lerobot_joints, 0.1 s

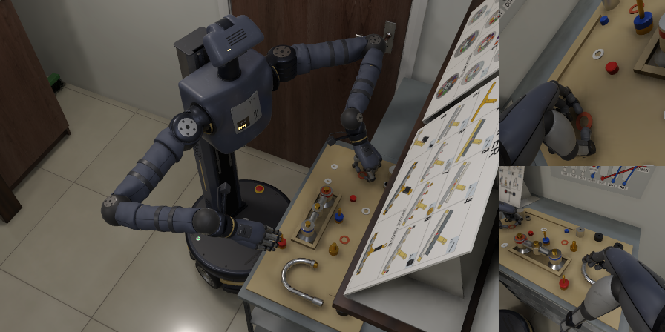R joints 57 79 -43 111 113 -66 11, 457 -271 161, -22 44 -87, 89 45 0, 96, tips 15 -12 123, 21 106 124, 4 106 125, -13 107 122, -28 104 102. L joints 91 61 -105 127 47 -61 69, 484 200 10, 0 0 -100, -98 18 0, 16, tips 18 -22 108, 18 -62 109, 6 -43 67, -9 -40 59, -21 -40 54. Torso joints 620. Base. Camera 1143 -833 1556, -49 40 -77, 69 73 -7
{"right_j1.pos": 57.0, "right_j2.pos": 78.7, "right_j3.pos": -43.1, "right_j4.pos": 110.9, "right_j5.pos": 113.2, "right_j6.pos": -65.6, "right_j7.pos": 10.7, "right_grip.pos": 100, "right_thumb_x.pos": 14.9, "right_thumb_y.pos": -12.1, "right_thumb_z.pos": 123.0, "right_index_x.pos": 21.1, "right_index_y.pos": 105.7, "right_index_z.pos": 124.2, "right_middle_x.pos": 4.0, "right_middle_y.pos": 106.3, "right_middle_z.pos": 125.3, "right_ring_x.pos": -12.5, "right_ring_y.pos": 106.7, "right_ring_z.pos": 121.6, "right_little_x.pos": -28.2, "right_little_y.pos": 104.4, "right_little_z.pos": 102.2, "left_j1.pos": 91.2, "left_j2.pos": 61.0, "left_j3.pos": -104.8, "left_j4.pos": 127.2, "left_j5.pos": 46.8, "left_j6.pos": -61.4, "left_j7.pos": 69.4, "left_grip.pos": 16, "left_thumb_x.pos": 17.6, "left_thumb_y.pos": -22.0, "left_thumb_z.pos": 107.8, "left_index_x.pos": 17.8, "left_index_y.pos": -61.8, "left_index_z.pos": 108.5, "left_middle_x.pos": 6.3, "left_middle_y.pos": -43.4, "left_middle_z.pos": 66.7, "left_ring_x.pos": -9.5, "left_ring_y.pos": -40.2, "left_ring_z.pos": 59.2, "left_little_x.pos": -21.1, "left_little_y.pos": -39.6, "left_little_z.pos": 53.5, "t1.pos": 619.6, "forward.pos": 0.0, "left.pos": 0.0, "turn_left.pos": 0.0}

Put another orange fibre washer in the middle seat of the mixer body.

{"right_j1.pos": 56.6, "right_j2.pos": 78.9, "right_j3.pos": -43.2, "right_j4.pos": 111.0, "right_j5.pos": 113.3, "right_j6.pos": -65.1, "right_j7.pos": 10.4, "right_grip.pos": 100, "right_thumb_x.pos": 14.9, "right_thumb_y.pos": -12.0, "right_thumb_z.pos": 123.1, "right_index_x.pos": 21.1, "right_index_y.pos": 105.6, "right_index_z.pos": 124.3, "right_middle_x.pos": 3.9, "right_middle_y.pos": 106.3, "right_middle_z.pos": 125.3, "right_ring_x.pos": -12.6, "right_ring_y.pos": 106.7, "right_ring_z.pos": 121.6, "right_little_x.pos": -28.2, "right_little_y.pos": 104.3, "right_little_z.pos": 102.2, "left_j1.pos": 93.5, "left_j2.pos": 60.3, "left_j3.pos": -105.4, "left_j4.pos": 127.8, "left_j5.pos": 48.4, "left_j6.pos": -62.2, "left_j7.pos": 69.8, "left_grip.pos": 1, "left_thumb_x.pos": 16.6, "left_thumb_y.pos": -25.0, "left_thumb_z.pos": 104.8, "left_index_x.pos": 19.2, "left_index_y.pos": -53.4, "left_index_z.pos": 104.1, "left_middle_x.pos": 6.3, "left_middle_y.pos": -43.4, "left_middle_z.pos": 63.7, "left_ring_x.pos": -10.5, "left_ring_y.pos": -41.1, "left_ring_z.pos": 57.2, "left_little_x.pos": -21.1, "left_little_y.pos": -40.6, "left_little_z.pos": 51.5, "t1.pos": 621.8, "forward.pos": 0.0, "left.pos": 0.0, "turn_left.pos": 0.0}
